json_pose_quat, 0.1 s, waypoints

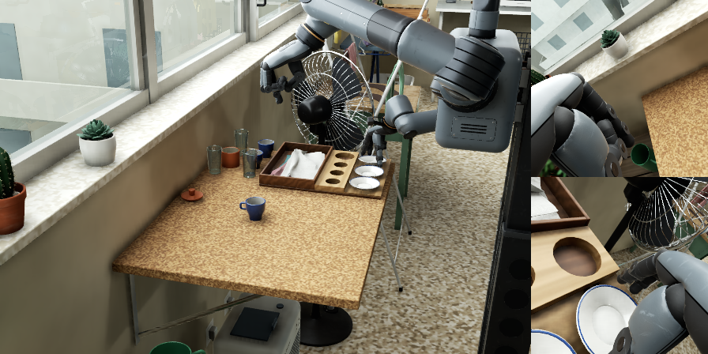R 329 -370 37, 7 4 -100, 48 -87 -1, 96, tips 17 -13 122, 29 106 123, 6 106 125, -13 40 66. L 459 313 410, 1 0 -100, -96 -27 -1, 0, tips 23 -44 81, 23 -47 124, 6 -44 75, -13 -40 67. Base. Camera 91 1618 794, 27 -88 -39, -96 -29 0
{"right": {"position": [0.329, -0.370, 0.037], "rotation": [0.013, -0.967, -0.250, -0.038], "gripper": 0.096, "thumb": [0.017, -0.013, 0.122], "index": [0.029, 0.106, 0.123], "middle": [0.006, 0.106, 0.125], "ring": [-0.013, 0.040, 0.066]}, "left": {"position": [0.459, 0.313, 0.410], "rotation": [0.001, -0.798, 0.603, -0.004], "gripper": 0.000, "thumb": [0.023, -0.044, 0.081], "index": [0.023, -0.047, 0.124], "middle": [0.006, -0.044, 0.075], "ring": [-0.013, -0.040, 0.067]}, "base": [0.000, 0.000, 0.000]}

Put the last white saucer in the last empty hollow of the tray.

{"right": {"position": [0.329, -0.370, 0.036], "rotation": [0.006, -0.980, -0.199, -0.030], "index": [0.030, 0.107, 0.123]}, "left": {"rotation": [0.001, -0.795, 0.606, -0.002], "index": [0.024, -0.047, 0.124], "middle": [0.006, -0.044, 0.076], "ring": [-0.013, -0.040, 0.068]}}
